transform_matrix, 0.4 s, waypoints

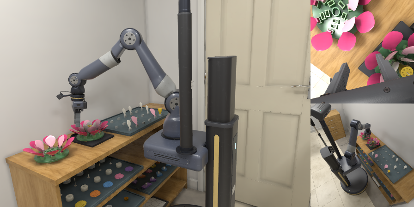R 508 252 135, 7 11 -99, 83 -55 -1, 56. Base. Camera -411 939 468, 52 -82 -22, -85 -53 -4
matrix: 0.547 0.835 0.067 0.508 0.827 -0.551 0.112 0.252 0.130 -0.006 -0.991 0.135; gripper: 0.056
base: 0.000 0.000 0.000

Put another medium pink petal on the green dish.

matrix: 0.833 0.548 0.082 0.474 0.545 -0.837 0.056 0.102 0.099 -0.001 -0.995 0.135
